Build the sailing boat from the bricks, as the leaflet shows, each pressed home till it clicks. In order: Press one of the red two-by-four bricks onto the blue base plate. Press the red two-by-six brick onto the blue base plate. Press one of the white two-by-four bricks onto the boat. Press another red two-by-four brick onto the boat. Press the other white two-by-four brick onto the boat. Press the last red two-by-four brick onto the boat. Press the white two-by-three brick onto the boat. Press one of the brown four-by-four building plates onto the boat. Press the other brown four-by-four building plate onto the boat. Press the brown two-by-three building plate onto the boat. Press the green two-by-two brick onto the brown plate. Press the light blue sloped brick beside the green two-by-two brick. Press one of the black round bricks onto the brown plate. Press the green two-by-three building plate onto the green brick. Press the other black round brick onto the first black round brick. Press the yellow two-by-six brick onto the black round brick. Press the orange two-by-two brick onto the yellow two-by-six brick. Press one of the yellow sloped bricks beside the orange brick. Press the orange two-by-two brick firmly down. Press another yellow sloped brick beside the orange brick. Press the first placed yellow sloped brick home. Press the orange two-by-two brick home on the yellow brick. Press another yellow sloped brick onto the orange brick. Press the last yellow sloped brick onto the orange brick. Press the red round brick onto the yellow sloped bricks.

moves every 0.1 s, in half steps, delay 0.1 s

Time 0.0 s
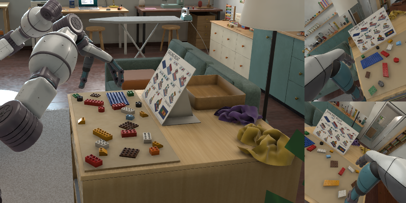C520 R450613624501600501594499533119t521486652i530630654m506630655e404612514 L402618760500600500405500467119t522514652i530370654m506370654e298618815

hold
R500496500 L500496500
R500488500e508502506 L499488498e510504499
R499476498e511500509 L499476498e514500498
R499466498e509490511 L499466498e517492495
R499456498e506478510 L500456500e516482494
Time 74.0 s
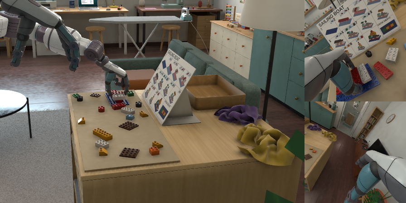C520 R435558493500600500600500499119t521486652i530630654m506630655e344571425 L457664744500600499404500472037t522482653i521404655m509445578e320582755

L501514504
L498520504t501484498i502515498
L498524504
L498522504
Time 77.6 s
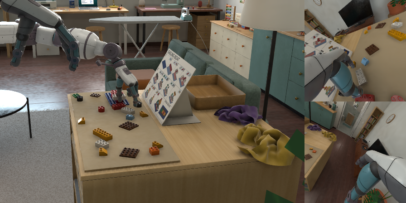C520 R434558493500600500600500499119t521486652i530630654m506630655e344571425 L471662707500600500421500562051t521491653i521393655m509445593e344589746

hold
hold
L502502499
L502508496
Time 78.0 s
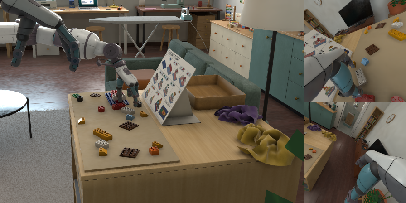C520 R435558493500600500600500499119t521486652i530630654m506630655e344571425 L472662707500600500421500562051t521491653i521393655m509445593e344589746

L504520489
L502530485501502502500
L502536487
L502534493e506506495
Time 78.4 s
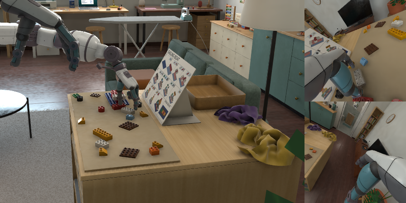C520 R435558492500600500600500499119t521486652i530630654m506630655e344571425 L472667705499600500422499562051t521491653i521393655m509445593e346591744

L500526497e503502497
L500514500
hold
L500502500
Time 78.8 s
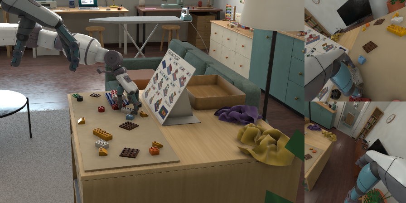C520 R435558493500600500600500499119t521486652i530630654m506630655e344571425 L472671705499600500422499562051t521491653i521393655m509445593e346591744

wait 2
Lt500496500i500503500
Lt500493500i500507500
Lt500490500i500510500
Lt500499500i500501500
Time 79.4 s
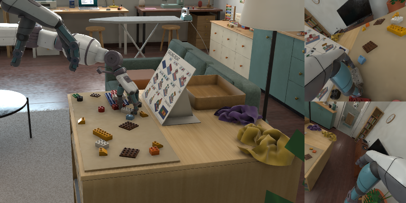C520 R435558493500600500600500499119t521486652i530630654m506630655e344571425 L472671704499600500422499562044t521486653i521398655m509445593e346591744

Lt501493500i501507500m500500499
Lt501482498i502517498m500501496
Lt502471495i504528495
Lm500500496
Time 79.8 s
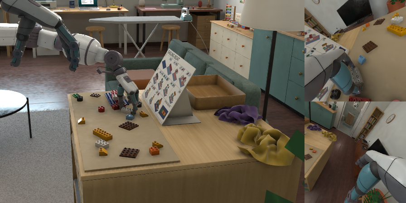C520 R435558493500600500600500499119t521486652i530630654m506630655e344571425 L472671704499600500422499562036t521481653i522403655m509446589e346591744

Lt502472495i504528495m500500496
Lt502474495i503526495m500500496
L500498500t502476496i502524496m500500496
L500492500t502478496i502523496m500500496
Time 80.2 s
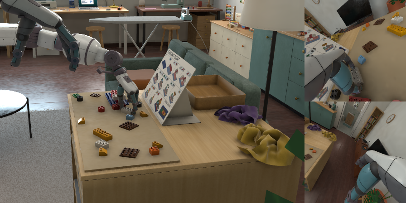C520 R435558493500600500600500499119t521486652i530630654m506630655e344571425 L472671705499600500422499562035t521481653i522403655m509446585e346591744

L498474510500494500500t501479497i502521497m500500496
L491450524500486500500t501480497i502520497m500500496
L480432550499472498500t501481497i502519497m500499497
L469426577499458498500t501482497i502518497
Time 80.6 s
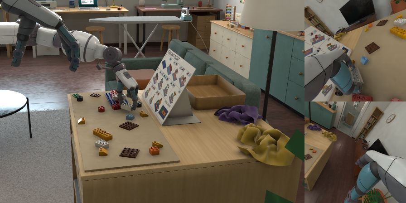C520 R435558492500600500600500499119t521486652i530630654m506630655e344571425 L471663709500600500416500555036t521481653i521403655m509446580e342588747

L459442605500444500500m500499499
L454464620500434500500t501483498i502517498
L451486626500428500500e423470528
L452500624499428498500
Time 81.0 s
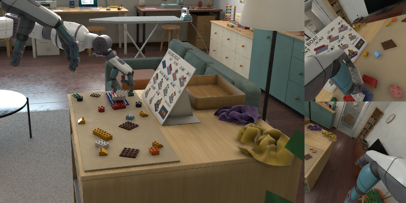C520 R434558493500600500600500499119t521486652i530630654m506630655e344571425 L463655729499600499402500521037t521481653i521403655m509445579e329583752

L459506613499436498500
L463512594500448500500
L476508566503462500500
L486506539503478500500
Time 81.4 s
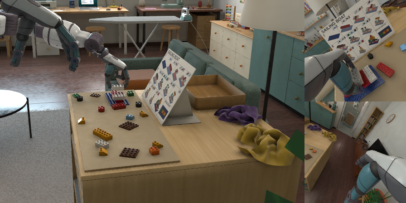C520 R435558493500600500600500499119t521486652i530630654m506630655e344571425 L455656751500600498403500477037t521481653i521403655m509445579e316579756

L495504515
L500502503501498502500
hold
hold
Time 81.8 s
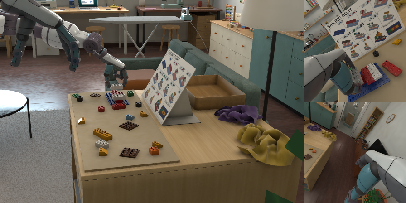C520 R435558493500600500600500499119t521486652i530630654m506630655e344571425 L454656753500600499404499473037t521481653i521403655m509445579e316579756

L500500500
L500502500
L500508500
L500516497500498500500
L500524497
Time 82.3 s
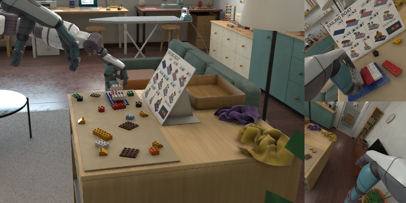C520 R435558493500600500600500499119t521486652i530630654m506630655e344571425 L454658753500600499404499472037t521481653i521403655m509445579e316579756

L500530497
L502530499
L500526497
L500516497
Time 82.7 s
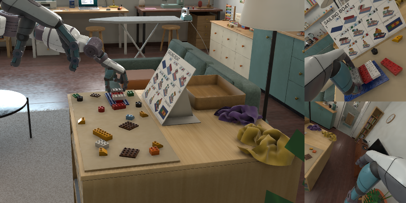C520 R435558493500600500600500499119t521486652i530630654m506630655e344571425 L454663752500600499404499472037t521481653i521403655m509445579e318581755

R500500500 L500508497
hold
hold
L500504500
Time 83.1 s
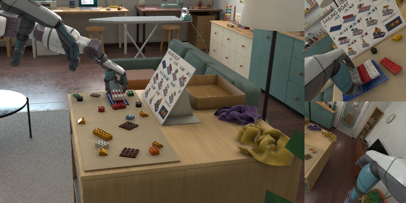C520 R435558493500600500600500499119t521486652i530630654m506630655e344571425 L454664752500600499404499472037t521481653i521403655m509445579e318581755

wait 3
L500502500
L502500499
hold
L503502497
L500502497
L499502498
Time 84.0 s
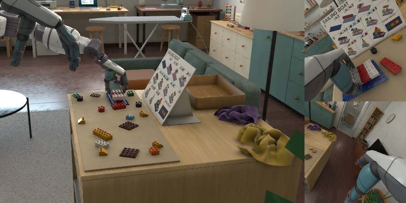C520 R435558493500600500600500499119t521486652i530630654m506630655e344571425 L455664752500600499404499472037t521481653i521403655m509445579e318581755

L496502498
L496502498
L497504500
L501508502
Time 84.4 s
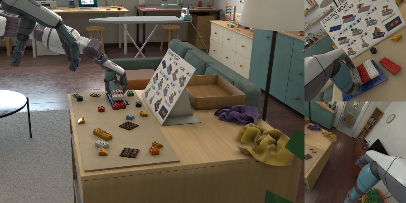C520 R435558493500600500600500499119t521486652i530630654m506630655e344571425 L454664752500600499404499472037t521481653i521403655m509445579e318581756

L500514503
L500518503
L498522504
L498524504
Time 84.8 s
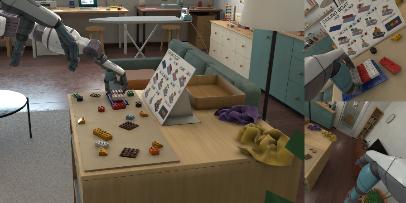C520 R434558492500600500600500499119t521486652i530630654m506630655e344571425 L454665752500600499404500472037t521481653i521403655m509445579e318581755

hold
hold
L500512503
L500506503
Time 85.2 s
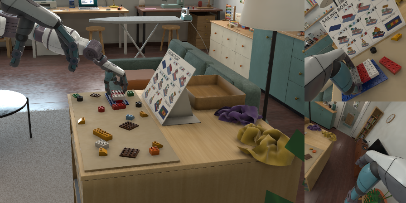C520 R434558492500600500600500499119t521486652i530630654m506630655e344571425 L454665752500600499404500472037t521481653i521403655m509445579e318581755

L500506503t501482498i503518498
hold
L498506501
hold
hold
